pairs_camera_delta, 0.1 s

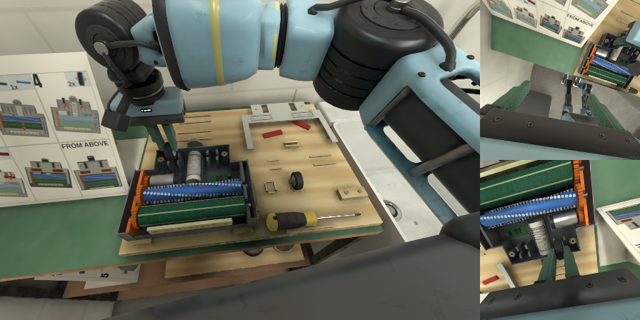R -159 -34 411, 0 62 78, -99 9 -7, 15. L -320 -12 137, 0 62 79, 98 -16 13, 110. Base. Head -12 52. Camera 411, 0 -62 -79

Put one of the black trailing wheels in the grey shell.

R: position x=+0 y=+1 z=+3 rotation rx=+0.3 ry=-0.3 rz=+0.0 grip=-8 | L: position x=+0 y=+0 z=+0 | base forward=+0 left=+0 turn_left=+0.0
